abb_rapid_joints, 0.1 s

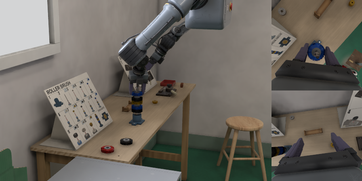R joints 26 73 -72 127 -11 -50 -90, 401 -279 235, 60 6 -80, 9 -100 0, 94. L joints 40 29 -78 105 -54 -46 -101, 365 -3 171, 21 -33 -92, -84 -54 0, 56. Torso joints 616. Base. Camera -328 1934 709, 33 -91 -25, -94 -34 0
T_ROB_R: MoveAbsJ [26.4,73.0,-71.9,127.4,-11.3,-50.4,-90.1], vmax, fine, tool0;
T_ROB_R: g_MoveTo 93.9;
T_ROB_L: MoveAbsJ [40.0,28.9,-78.1,105.3,-53.6,-45.5,-100.9], vmax, fine, tool0;
T_ROB_L: g_MoveTo 55.7;
Set_torso [615.5];
Set_base [0.0,0.0,0.0];

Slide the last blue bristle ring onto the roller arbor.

T_ROB_R: g_MoveTo 93.5;
T_ROB_L: g_MoveTo 71.7;
